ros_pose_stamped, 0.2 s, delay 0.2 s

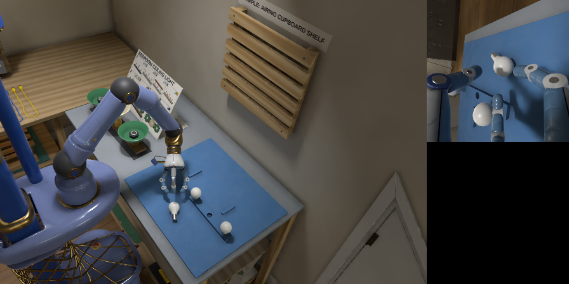R 384 -189 83, -41 -69 -60, 35 49 -80, 53, tips 0 -35 147, 30 17 146, -30 17 146. Base. Camera -50 -908 1200, 46 54 -70, 81 -58 8
pose: {position: {x: 0.3843, y: -0.1889, z: 0.0834}, orientation: {x: -0.258, y: -0.855, z: 0.437, w: 0.106}}
gripper: {position: 0.0535}
thumb: {thumb_x: 0.0000, thumb_y: -0.0349, thumb_z: 0.1468}
index: {index_x: 0.0302, index_y: 0.0172, index_z: 0.1463}
middle: {middle_x: -0.0301, middle_y: 0.0171, middle_z: 0.1465}
base: {forward: 0.0000, left: 0.0000, turn_left: 0.000}

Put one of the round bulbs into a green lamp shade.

pose: {position: {x: 0.3846, y: -0.1877, z: 0.0642}, orientation: {x: -0.235, y: -0.840, z: 0.473, w: 0.124}}
index: {index_x: 0.0305, index_y: 0.0170, index_z: 0.1461}
middle: {middle_x: -0.0301, middle_y: 0.0171, middle_z: 0.1464}
